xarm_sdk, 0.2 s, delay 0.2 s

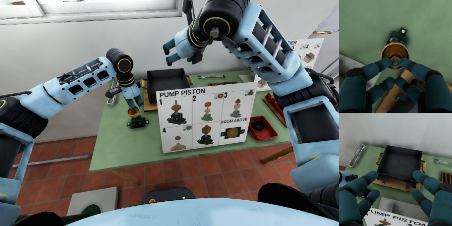R 522 -82 1170, 69 19 -70, 26 -97 0, 57, tips 19 -37 131, 19 37 131, -19 37 131, -19 -37 131. L 511 117 946, 0 0 -100, 87 50 0, 13, tips 18 14 131, 19 -15 130, -19 -9 129, -19 7 128. Base. Camera 126 -8 1378, 60 -6 -80, -10 -99 0
right.set_servo_cartesian([521.9, -82.1, 1169.6, -179.7, -45.9, 14.8])
right.set_gripper_position(435)
right.move_thumb(18.6, -36.8, 130.9)
right.move_index(18.6, 36.6, 131.0)
right.move_middle(-18.6, 37.0, 130.9)
right.move_ring(-18.6, -36.9, 131.1)
left.set_servo_cartesian([511.2, 116.7, 946.1, 180.0, -0.2, 120.0])
left.set_gripper_position(98)
left.move_thumb(18.5, 14.3, 130.8)
left.move_index(18.6, -14.8, 130.2)
left.move_middle(-18.6, -8.8, 128.6)
left.move_ring(-18.6, 7.3, 128.3)
base.move(0.0, 0.0, 0.0)

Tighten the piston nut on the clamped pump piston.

right.set_servo_cartesian([521.8, -81.6, 1169.7, -179.7, -45.9, 14.8])
right.set_gripper_position(438)
right.move_thumb(18.6, -36.8, 130.8)
right.move_index(18.6, 36.7, 130.9)
right.move_middle(-18.6, 37.3, 130.9)
right.move_ring(-18.6, -37.4, 131.4)
left.set_servo_cartesian([491.9, 117.3, 946.0, 180.0, -0.2, 59.5])
left.set_gripper_position(0)
left.move_thumb(18.5, 6.2, 127.9)
left.move_index(18.6, -3.2, 126.1)
left.move_middle(-18.6, -3.1, 125.7)
left.move_ring(-18.6, 2.3, 126.3)
base.move(0.1, 0.2, 0.0)
